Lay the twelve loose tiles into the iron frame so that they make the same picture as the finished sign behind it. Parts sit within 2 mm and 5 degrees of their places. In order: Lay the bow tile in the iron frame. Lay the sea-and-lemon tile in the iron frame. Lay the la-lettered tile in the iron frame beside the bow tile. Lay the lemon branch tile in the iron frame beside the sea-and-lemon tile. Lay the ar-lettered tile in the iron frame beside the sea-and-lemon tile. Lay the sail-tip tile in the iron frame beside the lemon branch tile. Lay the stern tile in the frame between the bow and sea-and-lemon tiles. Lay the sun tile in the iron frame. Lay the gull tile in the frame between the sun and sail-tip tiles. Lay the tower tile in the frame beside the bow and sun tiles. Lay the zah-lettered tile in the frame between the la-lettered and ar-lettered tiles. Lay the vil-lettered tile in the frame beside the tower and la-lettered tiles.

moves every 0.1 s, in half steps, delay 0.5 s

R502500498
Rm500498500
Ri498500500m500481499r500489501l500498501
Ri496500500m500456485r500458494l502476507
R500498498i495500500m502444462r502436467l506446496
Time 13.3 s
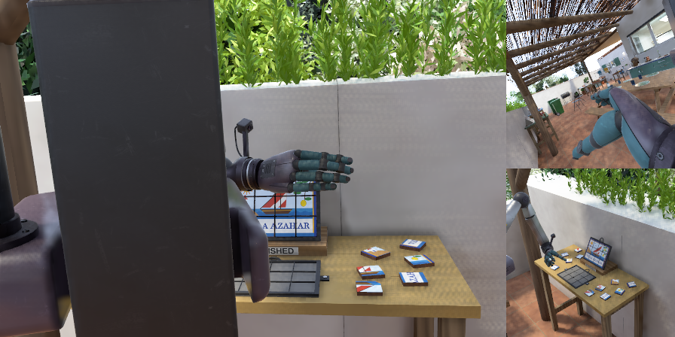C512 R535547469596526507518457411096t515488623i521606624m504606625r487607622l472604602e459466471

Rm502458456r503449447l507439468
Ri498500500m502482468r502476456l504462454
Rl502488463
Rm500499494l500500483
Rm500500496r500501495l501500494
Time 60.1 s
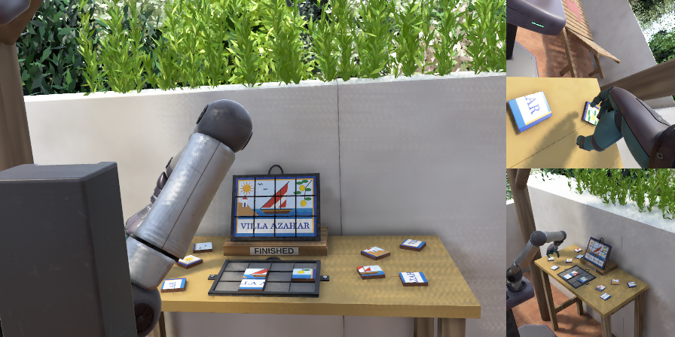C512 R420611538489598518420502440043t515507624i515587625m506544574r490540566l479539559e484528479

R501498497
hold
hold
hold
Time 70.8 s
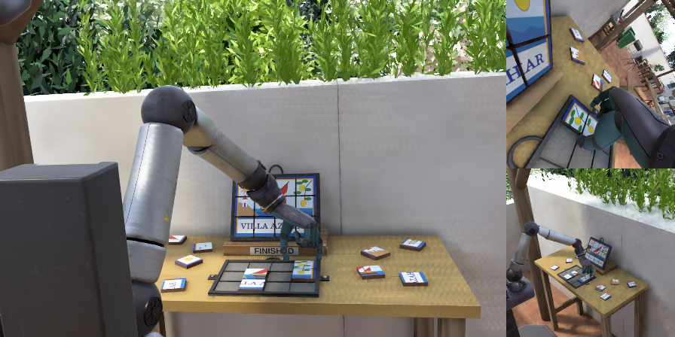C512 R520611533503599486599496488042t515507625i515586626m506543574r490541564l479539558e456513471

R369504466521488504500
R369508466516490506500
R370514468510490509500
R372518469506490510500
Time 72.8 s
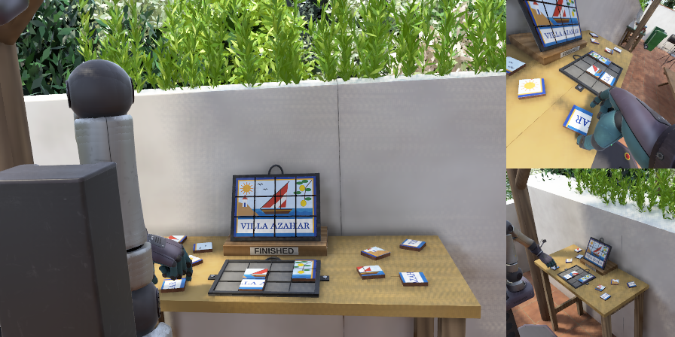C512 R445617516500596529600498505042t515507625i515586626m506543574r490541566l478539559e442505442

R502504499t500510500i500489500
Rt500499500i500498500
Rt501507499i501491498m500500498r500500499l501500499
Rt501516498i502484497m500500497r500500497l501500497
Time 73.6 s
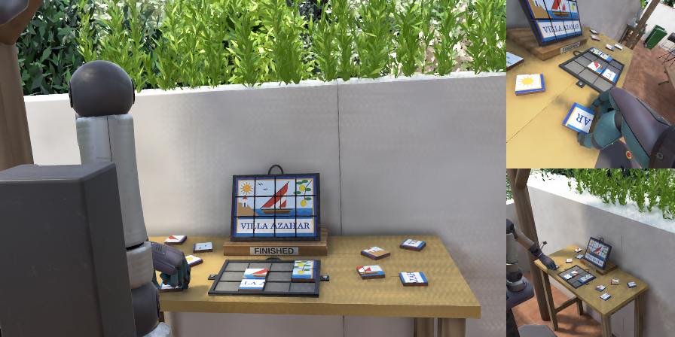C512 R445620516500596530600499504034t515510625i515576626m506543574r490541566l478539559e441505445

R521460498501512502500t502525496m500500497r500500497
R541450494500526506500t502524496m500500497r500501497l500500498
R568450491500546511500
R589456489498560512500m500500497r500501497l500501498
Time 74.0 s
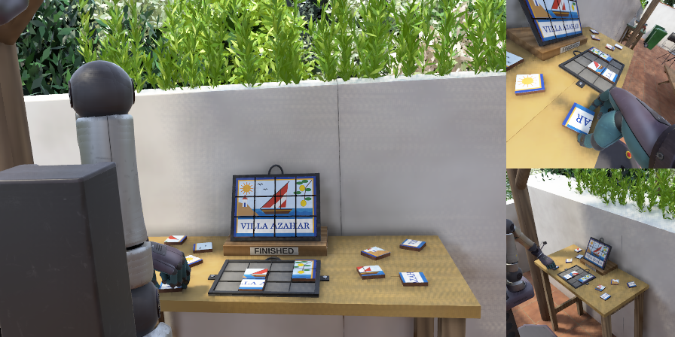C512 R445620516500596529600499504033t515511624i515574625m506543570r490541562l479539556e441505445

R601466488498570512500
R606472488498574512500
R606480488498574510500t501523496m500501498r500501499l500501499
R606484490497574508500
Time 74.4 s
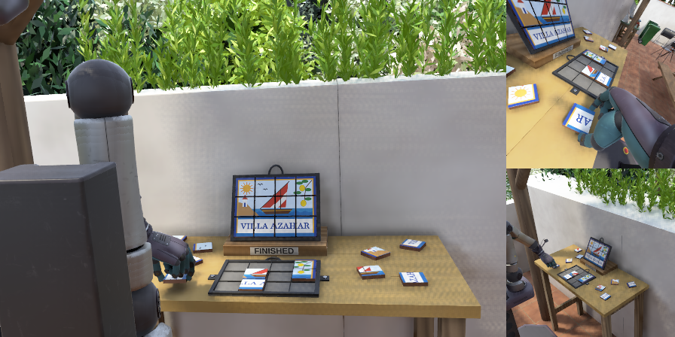C512 R451612516501596529600502491032t515512624i514575625m506543566r490541559l479540553e442504438

R604490489494574507500
R604494489492574508500
R602498490490572508500
R603502492489572509500
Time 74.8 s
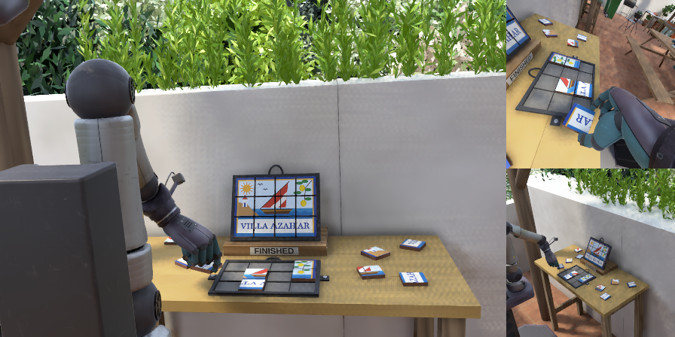C512 R470607514506596527586508449033t515512624i514575625m506544564r490542557l479541551e443505440

R603508492484570509500e550530598
R601512493482570510500
R596516492480566510500
R586518492480560510500
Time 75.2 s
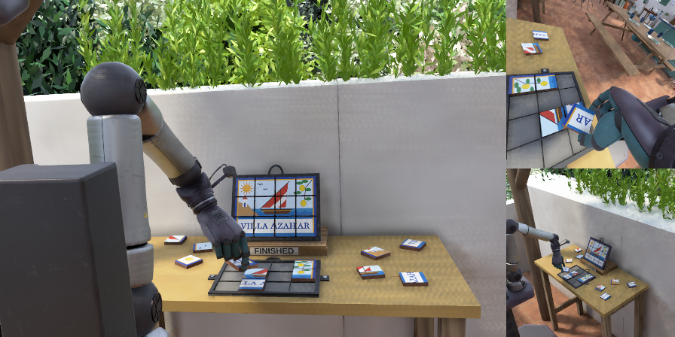C512 R489606512512598518553509416033t515512624i514575625m506544563r490542556l478542551e445506453

R567516494483546507500
R548514495487532505500
R524508496493518503500
hold
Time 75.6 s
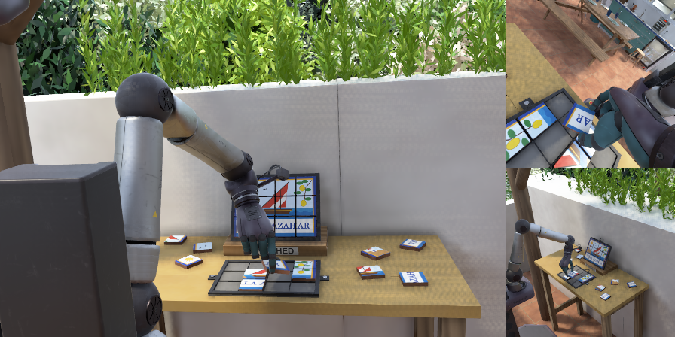C512 R507607510510599502512501401033t515512624i514575625m506544563r490542556l478542551e455513471

hold
R499498498
hold
R499500498
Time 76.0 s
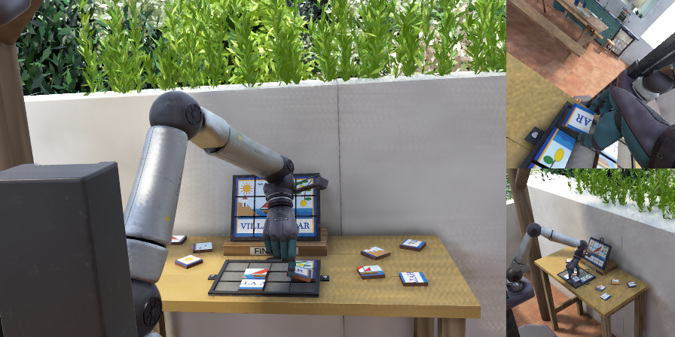C512 R516610509505599491489492401033t515512624i514575625m506544563r490542556l478542551e464521482

R500512496502496499500
R500522494501494497500
R500524494501494497500
R499518498t500523497m500501500r499501499
R499512498
R502506499
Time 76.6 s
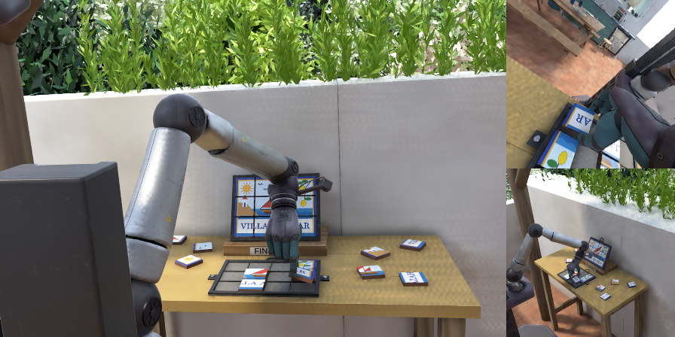C512 R516611509505599491488492401033t515512624i514575625m506544563r490542556l478542551e464521482

R503502501503500501500t501524496
R505502502
R505502502507502497500
R504504498508502492500
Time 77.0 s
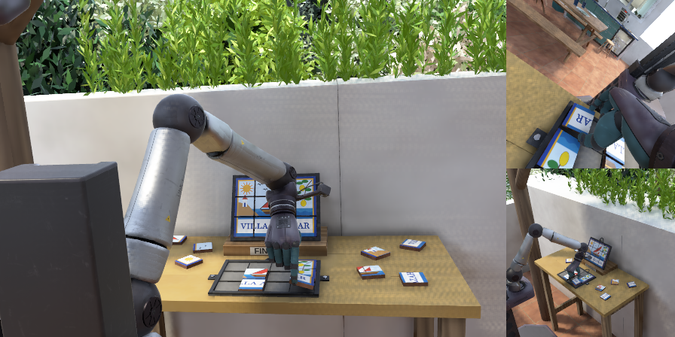C512 R517615508506599492491492401033t514512624i514575625m506545563r490543556l478542551e464521483

R502502499510502492500
R500502500507502495500t501518498i503483497
R500502500505502496500t500506500i501494500
R499504498502500495500t500498500i500501500
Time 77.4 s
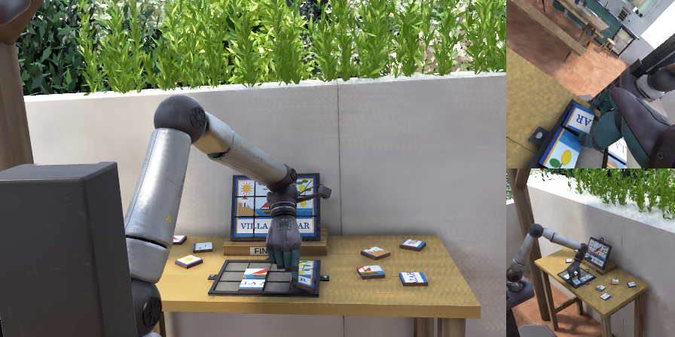C512 R517615509506600493491493401033t514512624i514575625m506545563r490543556l478542551e464521483

R499502498t500496500i500502500
Rt500495500i500504500
Rt501492500i501510500m500499505r500498504l500499504
Rt501497500i501509500m500498507r500499503l500499503
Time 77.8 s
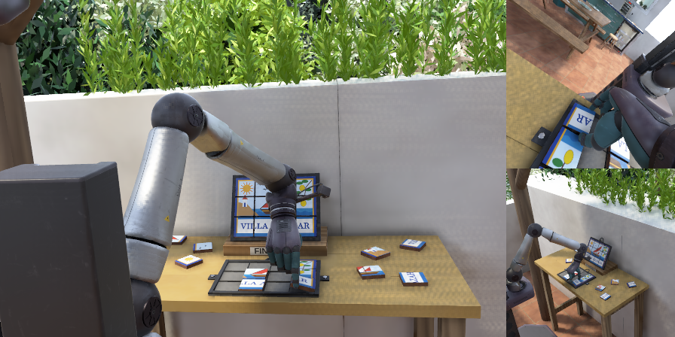C512 R517616509510599497489498401033t514513624i514576625m506545563r490543556l478542551e463520481

Rt501500500i501505500m500498507r500498507l501498506
R499498498m500500506r500500504l500499503
R499486498m500500505r500500504l500500503
R496474502500498500500r500500502l500500502
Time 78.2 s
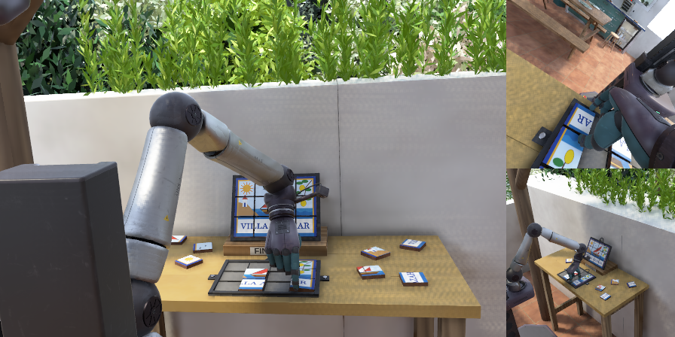C512 R517617509512599498489499401040t513508624i514580626m506545563r490543556l478542551e463520481

R483462516503492497500r500500502
R464458532505482496500
R438464558511468495500r500500501l501500501
R418476578514458496500r500499501
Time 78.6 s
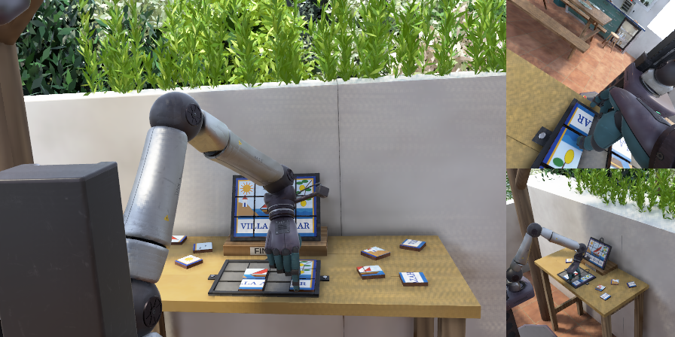C512 R517616509512599498489499401044t515507624i515587626m506544572r490541562l478540557e462520481

R405484589516452496500e462484481
R400488594516450496500r500499501l500500501
R403490595516448496500
R403494595514448496500
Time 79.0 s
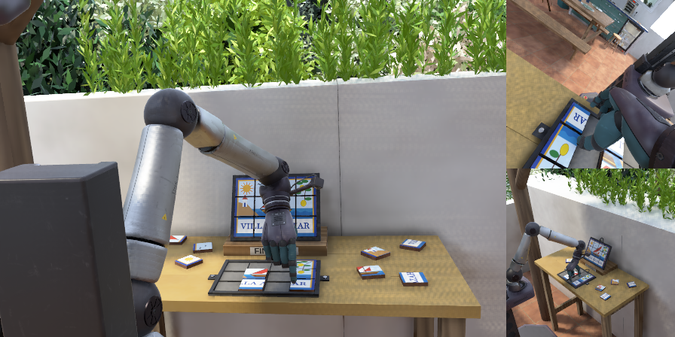C512 R514610513514599501496501400043t515507624i515587626m506543574r490541565l478539558e458517478

R403496595514450496500
R403498595511450495500
R403502595511450495500
R404504596510450494500
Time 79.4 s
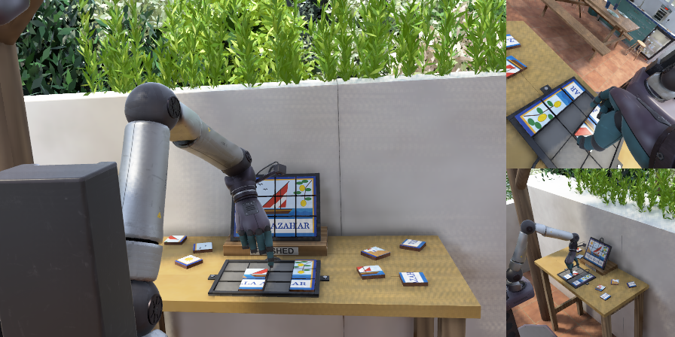C512 R497607530514598514525510404043t515507624i515587626m506543574r490540566l478539559e451514475

R404506596508452492500
R404508596507452491500e472526542
R404510596506452489500
R404512596506452489500
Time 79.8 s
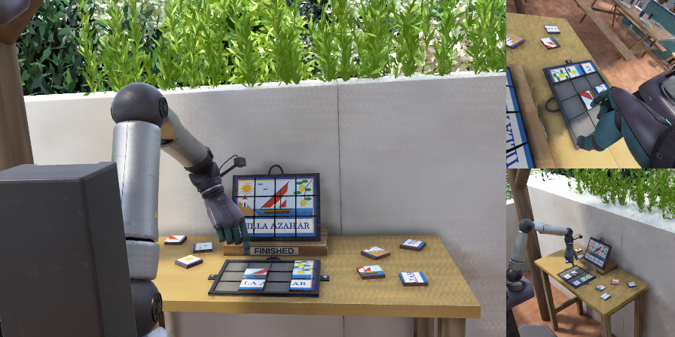C512 R480607547511596525554515417043t515507624i515587626m506543574r490540566l478539560e445515478

R404514596505452485500
R405516594502454484500
R410518590501456482500
R417520582500460480500
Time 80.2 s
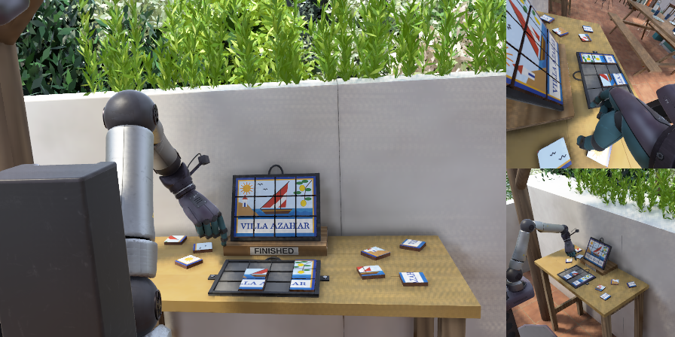C512 R462608566507595532577515438043t515507624i515587626m506543574r490540566l478539560e440520485

R434518566501470482500
R454512545501478487500
R477506523
R490500508
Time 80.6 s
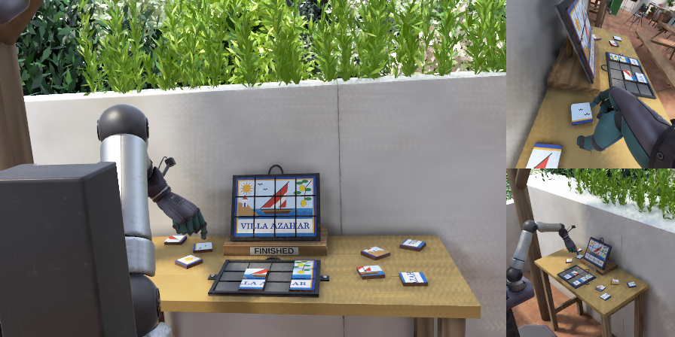C512 R444611583505594535593508464043t515507624i515587626m506543574r490540566l478539560e431528495

hold
R502498499
hold
hold
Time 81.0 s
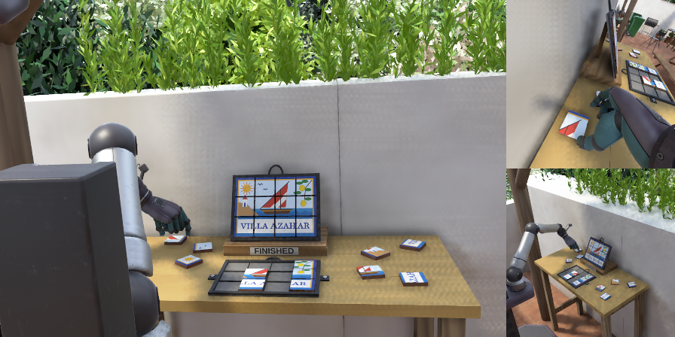C512 R433614595508593536598498481043t515507624i515587626m506543574r490540566l478539560e425536500

hold
hold
R503496497
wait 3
R503510497
R503520497500498500500
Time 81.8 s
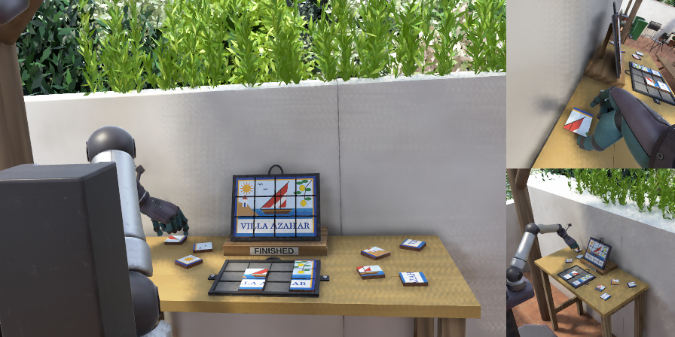C512 R432614596508593536598498482043t515507624i515587626m506543574r490540566l478539560e424536500

R501526497e506510510
R501524497e505510511
R501518497
R502514499t500505500i500495500
R502510499t500511500i500489500
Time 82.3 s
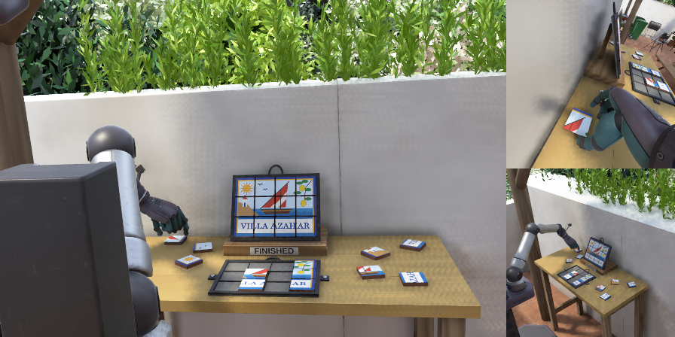C512 R433615595508593536598498482043t515507624i515587626m506543574r490540566l478539560e424536500

Rt500511500
R503504497t500511500i500489500
Rt500501500i500497500
Rt500510499i501489498m500500498r500500498l501500498
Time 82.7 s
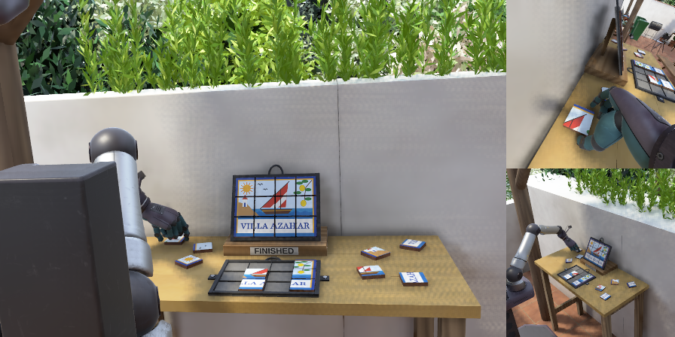C512 R433619595508593536598498483043t515507624i515587626m506543574r490540566l478539560e425537502

Rt500519497i502482496m500500497r500500497
Rt501522496i503480495m500500497l501500497
R503500497t501525495i503479495m500500497r500500497
R503490497t500524496m500500497r500500497l501500498
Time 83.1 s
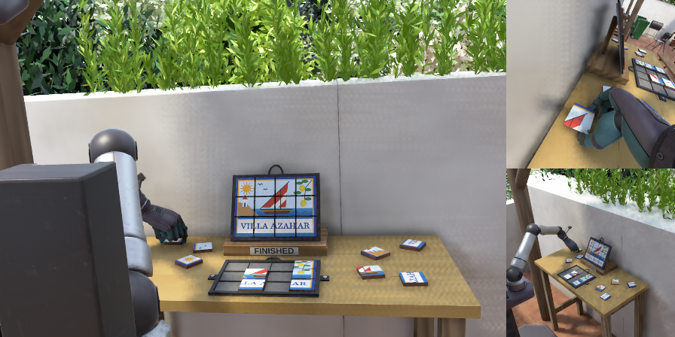C512 R432620595508593536599498483033t515512625i515578626m506543574r490540566l478539560e425537502

R504476494m500500497l501500498
R515460479499494498500m500500497r500500497l500500498
R528450458498484496500
R553450430497472493500t503524496m500500497r500501497l500500498
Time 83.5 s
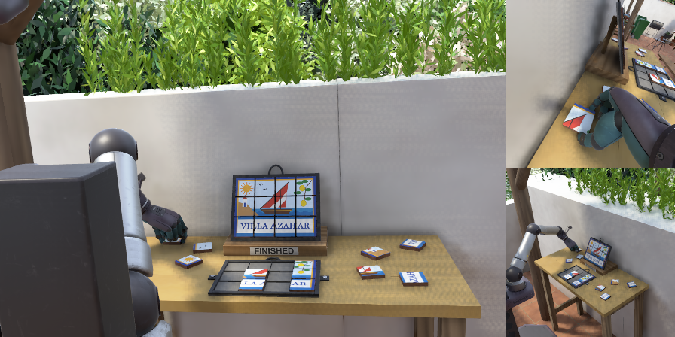C512 R432620595507593536599499483032t516512624i516575625m506543571r490540563l479539557e425537502

R571458410496462491500
R586468399495454487500m500500497r500501498l500501498
R591472397494450485500
R595476400493450483500
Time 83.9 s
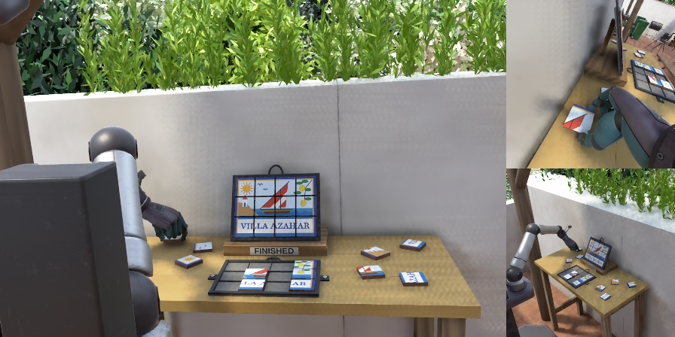C512 R434616594508593536599498485032t514513624i516576625m506544567r490540560l479540555e427532498

R600480402490448482500t503524496i501479495m500501499r500501499l500501499
R602484406489446483500
R606486410486446482500
R610490415485444485500r499501499l500501499
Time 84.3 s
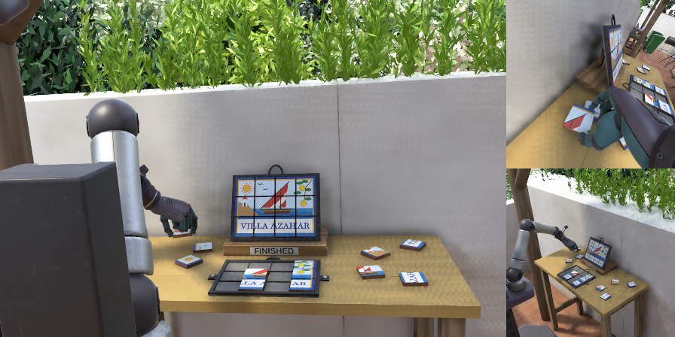C512 R446609578505593535599491509032t515513624i516576625m506544564r490541558l478540553e434516479

R609496424484444487500
R586500442488454492500
R561500464491468495500
R541500479493478499500e520500485
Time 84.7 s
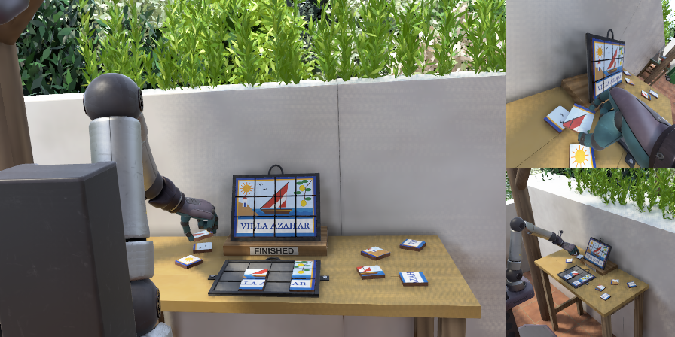C512 R464605561504595531589483542032t516513624i514576625m506544563r490542557l478541552e441507459

R536502483494480500500e523500488
R534500484494482500500
R534502484496482500500
R534500484495482498500
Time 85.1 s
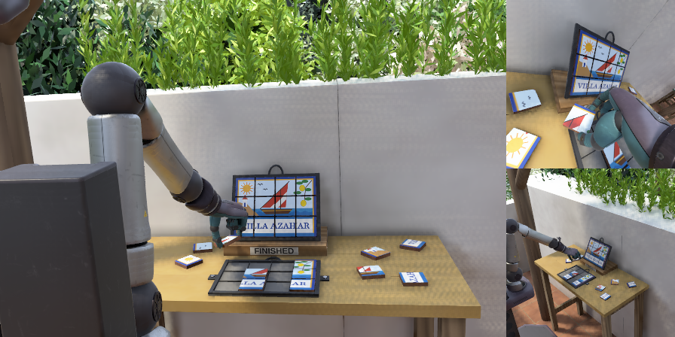C512 R481605549502597524570482569033t516513624i514576625m506544563r489542556l478542551e445505449

R537504485494480500500
R538502486494480502500t500524496r500501500
R538504486493482505500e564508482
R536502487495482504500e563510480
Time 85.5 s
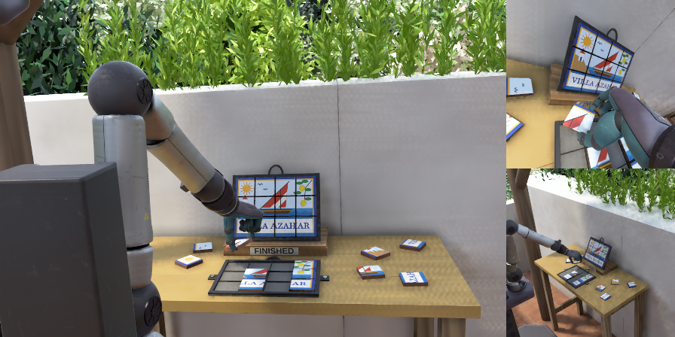C512 R487606546500598520562485577033t516513624i514576625m506544563r489542556l478542551e449505447

R532504489495482504500e561514481
R534504488495482504500e565516479
R534504488493482505500e561518481
R540506488492478508500e572524481
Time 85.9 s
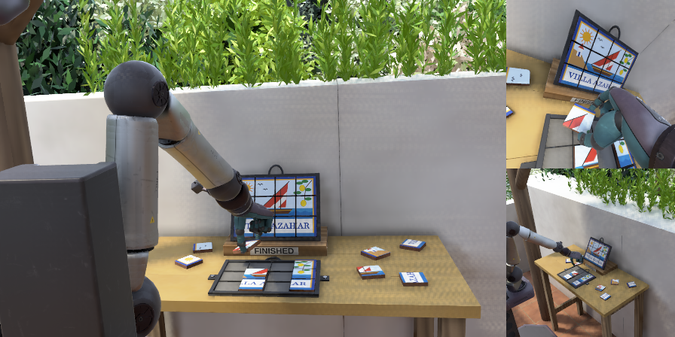C512 R494607543497599516552488584033t515513624i514576625m506544563r490543556l478542551e459506444

R562512487489466515500e612548477
R579516487489460520500
R576518490490462522500
R554516495494472518500
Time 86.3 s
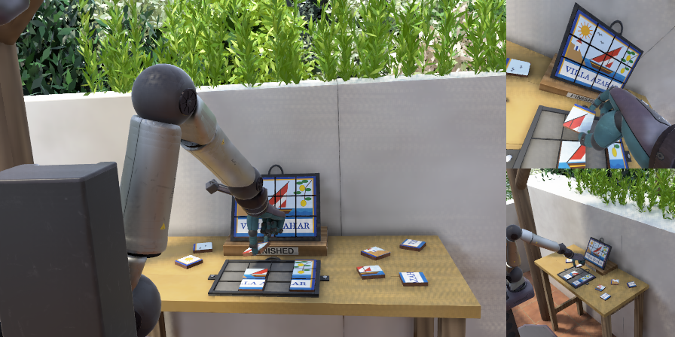C512 R500607541493599512543492590032t515513624i514576625m506544563r490543556l478542551e470509440

R528510499
hold
hold
hold
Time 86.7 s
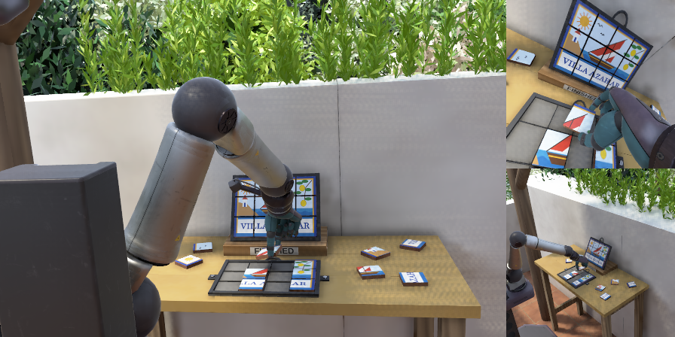C512 R510610539482598503525501597032t515513624i514576625m506544563r490543556l478542551e491519437

hold
R497498499498500501500
R496498500
R496498500
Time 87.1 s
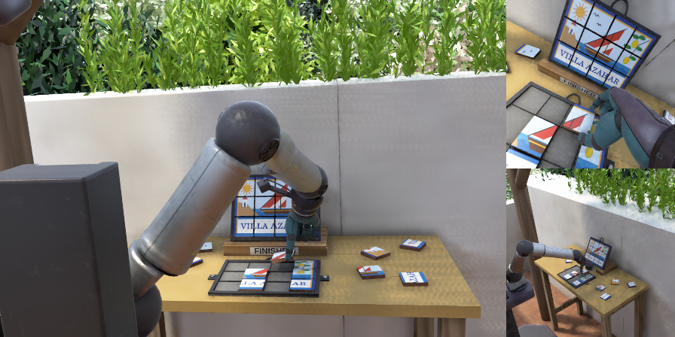C512 R516611538476597499515505599032t515513624i514576625m506544563r490543556l478542551e497523437

hold
R497498497
hold
hold
R498512501500498500500
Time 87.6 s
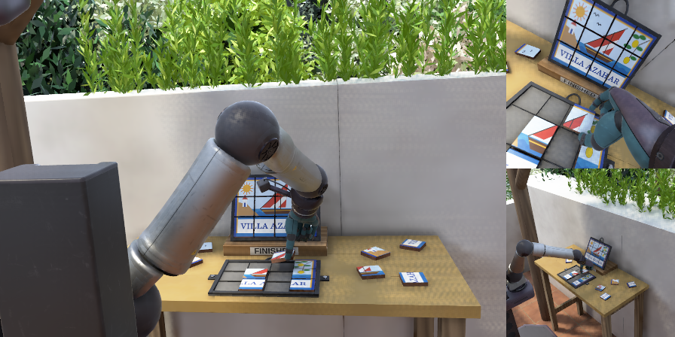C512 R515611539476597499515505599032t515513624i514576625m506544563r490543556l478542551e497523437

R497524503
R497528503500498500500
R498520501
R499510498
R497506499
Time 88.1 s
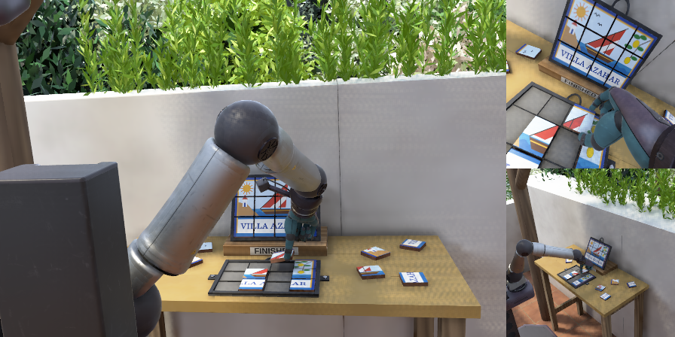C512 R515612538476597498515505599032t515513624i514576625m506544563r490543556l478542551e497523437

R496502502502500499500
R495502504504498500500
R495502504508498503500
R494504502511498506500
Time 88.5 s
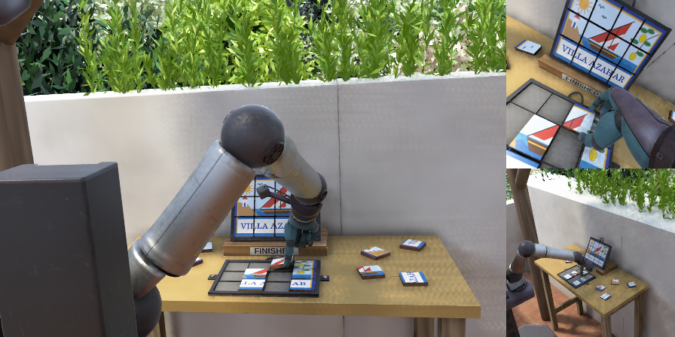C512 R515616539476597498514506599032t515513624i514576625m506544563r490543556l478542551e499525438

hold
R496502500509500505500t501518498i502484498
R497502499504500505500t501506500i501495500
R499502498505500507500t500499500i500501500
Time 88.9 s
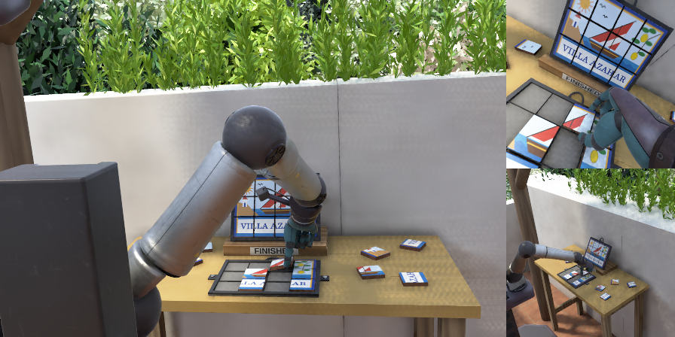C512 R514617540475597500513503599032t514513624i514576625m506544563r490543556l478542551e500526438

Rt500497500i500503500
Rt501496500i500505500
Rt501494500i500510500m500499505r500498504l501498503
R499500498t501497500i501508500m500500506r500499504l501497505
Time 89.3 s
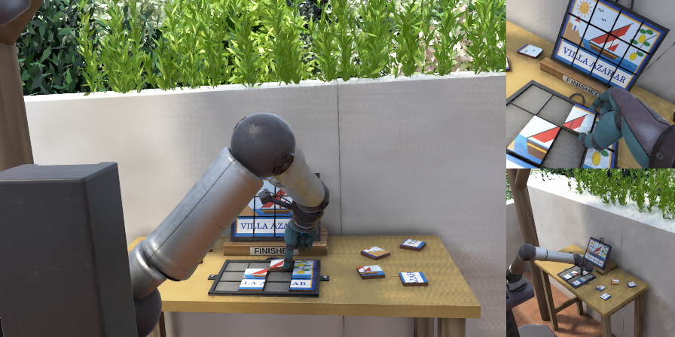C512 R514617540472596505513499599033t514512624i514576625m506544563r490543556l478542551e503529435

Rt501499500m500500506r500498507l500499503
Rt501501500i501501500m500500506r500500504l501499505
Rm500499505r500500504
R499492498t500501500m500500504r500500502l501499504
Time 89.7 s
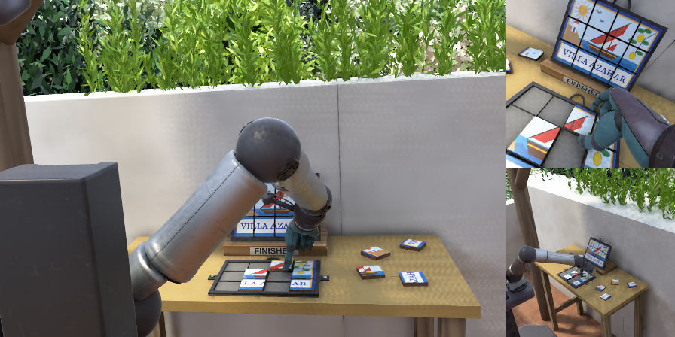C512 R514618540470595506513498599041t514507624i514582626m506544564r490542556l478542551e504530434

R499480498m500500502r500500502
R501466497499506498500
R507460495499518492500r500499501
R512464493496534486500r500499501
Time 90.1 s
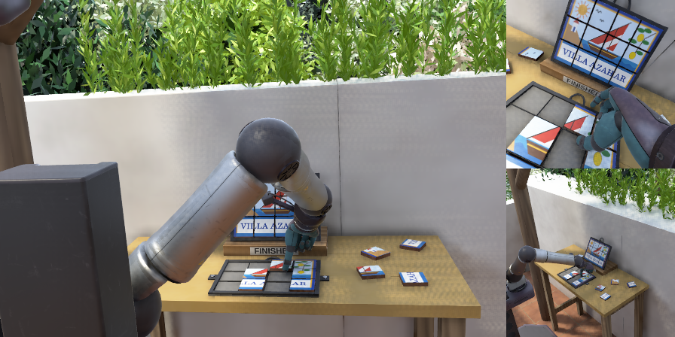C512 R514618540470595506513498599044t515506624i515587625m506544572r490541563l479539557e505530434

R521476487497552482500
R526486485498564479500
R530492483500572478500
R529490486503566481500
